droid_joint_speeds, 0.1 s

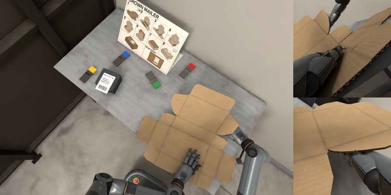R joints 36 26 -12 69 72 -62 -53, 696 -174 818, 17 25 -95, 52 80 30, 27, tips 58 103 74, 33 143 97, 6 150 105, -22 144 97. L joints 11 16 -74 98 -45 -72 84, 423 -82 753, 38 -3 -92, -92 8 -38, 28, tips 59 -103 74, 33 -143 97, 6 -153 101, -22 -144 97. Torso joints 630. Base. Camera 360 163 1827, 28 14 -95, 49 -87 1

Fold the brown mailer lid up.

[-0.02, 0.01, 0.00, 0.04, 0.00, -0.01, 0.02, 0.72, 0.000, 0.000, 0.000, 0.000, 0.000, 0.000, 0.000, 0.000, 0.000, 0.000, 0.000, 0.000, 0.00, 0.00, -0.01, 0.01, -0.01, -0.01, 0.00, 0.86, 0.000, 0.000, 0.000, 0.001, -0.015, -0.016, 0.000, 0.000, 0.000, 0.000, 0.000, 0.000, 0.000, 0.000, 0.000, 0.00]
